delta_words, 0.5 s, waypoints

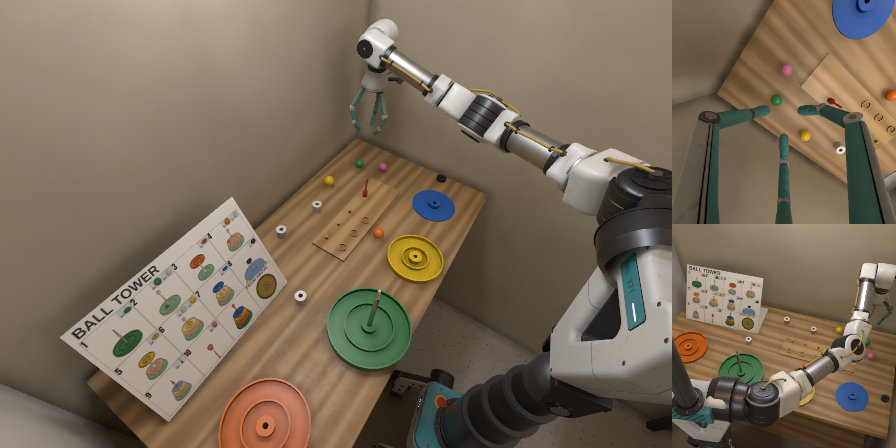R 147 666 1010, 0 100 0, -42 0 -91, 50, tips 0 -31 200, 27 15 199, -27 16 200. Base. Camera 862, 4 76 65, 100 -5 0

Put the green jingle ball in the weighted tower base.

R down 123 near 1 tipaway 0 open 1t500500500i500500500m500501500 B500500500
